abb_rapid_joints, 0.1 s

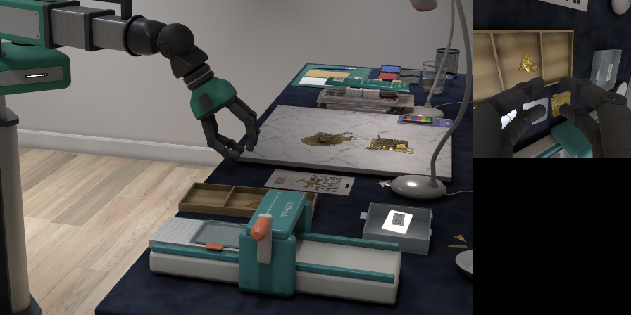R joints -24 94 78 15 -59 -28, 742 364 135, 38 42 -82, 56 61 57, 16, tips 18 -16 147, 18 16 147, -18 16 147, -18 -16 147. Torso joints 748. Camera 2029 -420 621, -81 49 -32, 51 86 2
MoveAbsJ [-23.7,94.4,78.5,15.3,-58.8,-28.0], vmax, fine, tool0;
g_MoveTo 15.8;
Set_thumb [18.3,-15.6,146.9];
Set_index [18.4,16.2,147.1];
Set_middle [-18.4,16.0,147.0];
Set_ring [-18.4,-16.0,146.6];
Set_torso [748.3];

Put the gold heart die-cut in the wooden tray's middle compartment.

Stop;
